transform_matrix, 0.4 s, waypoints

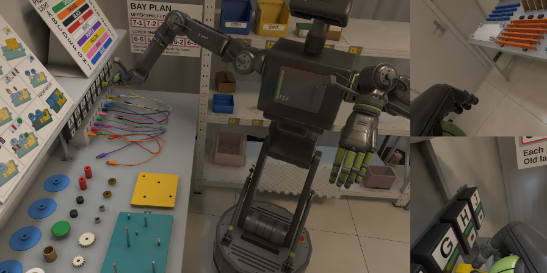R 78 -867 133, 26 -74 -62, -93 -37 6, 0, tips 14 41 123, 16 57 125, 6 44 65, -10 42 58, -22 41 53. L 457 180 373, 0 0 -100, -100 0 0, 96, tips 15 12 123, 21 -106 124, 4 -106 125, -13 -107 122, -28 -104 102. Base. Camera 1153 124 889, -73 -32 -60, -44 90 6
right matrix: 0.274 -0.927 0.258 0.078 -0.561 -0.371 -0.740 -0.867 0.781 0.058 -0.621 0.133; gripper: 0.000; thumb: 0.014 0.041 0.123; index: 0.016 0.057 0.125; middle: 0.006 0.044 0.065; ring: -0.010 0.042 0.058; little: -0.022 0.041 0.053
left matrix: 0.001 -1.000 0.001 0.457 -1.000 -0.001 -0.002 0.180 0.002 -0.001 -1.000 0.373; gripper: 0.096; thumb: 0.015 0.012 0.123; index: 0.021 -0.106 0.124; middle: 0.004 -0.106 0.125; ring: -0.013 -0.107 0.122; little: -0.028 -0.104 0.102
base: 0.000 0.000 0.000

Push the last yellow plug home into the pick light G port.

right matrix: 0.278 -0.922 0.270 0.076 -0.555 -0.383 -0.738 -0.866 0.784 0.055 -0.618 0.133; gripper: 0.013; thumb: 0.015 0.027 0.124; index: 0.015 0.066 0.126; middle: 0.006 0.045 0.072; ring: -0.010 0.041 0.065; little: -0.022 0.040 0.057
left matrix: 0.001 -1.000 -0.002 0.460 -1.000 -0.001 0.001 0.177 -0.001 0.002 -1.000 0.372
base: 0.000 0.000 0.002
